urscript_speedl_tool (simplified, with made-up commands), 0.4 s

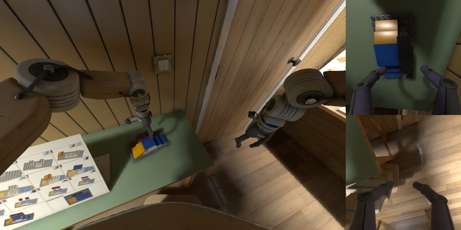R 323 472 241, 0 100 0, 100 0 0, 42, tips 0 -30 146, 0 29 146. L -136 530 360, 0 100 0, -50 0 87, 76, tips 0 47 146, 0 -46 147. Base. Head 0 48. Camera 624, 0 75 67, 100 0 0

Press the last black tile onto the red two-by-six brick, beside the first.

right: speedl(in_tool([0.000, 0.000, 0.000, 0.00, 0.00, 0.00]), a=5)
right: rq_move(170)
right: set_thumb([0.000, 0.000, 0.000])
right: set_index([0.000, 0.000, 0.000])
left: speedl(in_tool([0.023, -0.039, -0.086, 0.00, 0.00, 0.00]), a=5)
left: rq_move(93)
left: set_thumb([0.000, 0.000, 0.000])
left: set_index([0.000, 0.000, 0.000])
set_base([0.000, 0.000, 0.000])
set_head([0.00, 0.00])
